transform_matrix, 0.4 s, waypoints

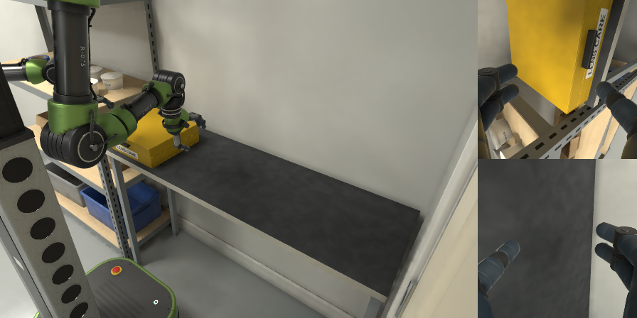R 397 -179 167, 64 0 -77, 77 0 64, 80, tips 0 -49 145, 12 48 147, -12 48 147. L 270 146 187, 72 0 -69, -69 0 -72, 81, tips 0 49 145, 12 -49 147, -12 -48 146. Base. Camera -318 -882 718, 68 49 -54, 59 -81 2
right matrix: 0.003 0.768 0.640 0.397 1.000 -0.004 0.001 -0.179 0.003 0.640 -0.768 0.167; gripper: 0.080; thumb: 0.000 -0.049 0.145; index: 0.012 0.048 0.147; middle: -0.012 0.048 0.147
left matrix: -0.006 -0.694 0.720 0.270 -1.000 0.004 -0.004 0.146 0.000 -0.720 -0.694 0.187; gripper: 0.081; thumb: 0.000 0.049 0.145; index: 0.012 -0.049 0.147; middle: -0.012 -0.048 0.146
base: 0.000 0.000 0.000

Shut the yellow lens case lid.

done
